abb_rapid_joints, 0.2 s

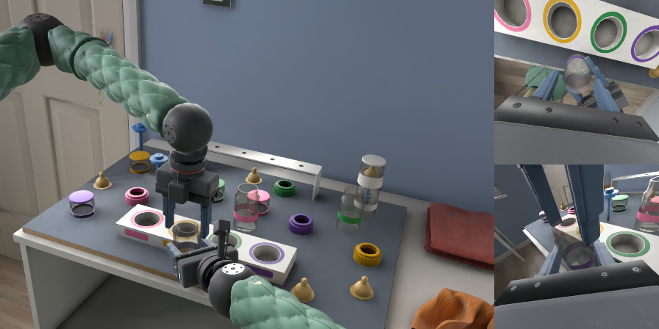R joints 86 56 -107 135 -16 -7 -89, 572 -1 75, 27 94 -22, 96 -27 0, 54. L joints 104 32 -98 124 -81 83 -65, 572 -2 122, 0 0 -100, 40 -92 0, 66. Torso joints 488. Base. Camera 63 -633 675, 65 61 -45, 71 -70 6
T_ROB_R: MoveAbsJ [86.2,55.7,-107.2,135.1,-16.3,-7.4,-88.8], vmax, fine, tool0;
T_ROB_R: g_MoveTo 54.5;
T_ROB_L: MoveAbsJ [104.0,31.7,-97.6,124.3,-80.7,83.3,-65.0], vmax, fine, tool0;
T_ROB_L: g_MoveTo 65.7;
Set_torso [487.5];
Set_base [0.0,0.0,0.0];

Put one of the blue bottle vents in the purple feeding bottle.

T_ROB_R: MoveAbsJ [86.1,55.7,-107.1,135.1,-16.3,-7.4,-88.8], vmax, fine, tool0;
T_ROB_R: g_MoveTo 50.0;
T_ROB_L: MoveAbsJ [104.8,32.3,-96.7,124.1,-79.4,84.2,-65.7], vmax, fine, tool0;
Set_base [0.0,0.1,0.0];
